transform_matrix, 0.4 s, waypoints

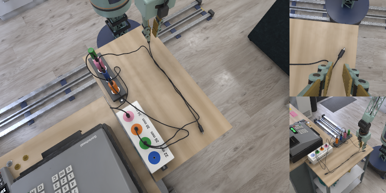R 607 -53 104, -13 0 -99, 3 100 0, 27. Camera 1031 -327 705, -30 14 -94, 54 84 -4
matrix: -0.991 0.034 -0.128 0.607 0.034 0.999 0.000 -0.053 0.128 -0.004 -0.992 0.104; gripper: 0.027

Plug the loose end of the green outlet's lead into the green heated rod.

matrix: -0.930 0.348 -0.119 0.577 0.345 0.938 0.046 -0.049 0.128 0.002 -0.992 0.054
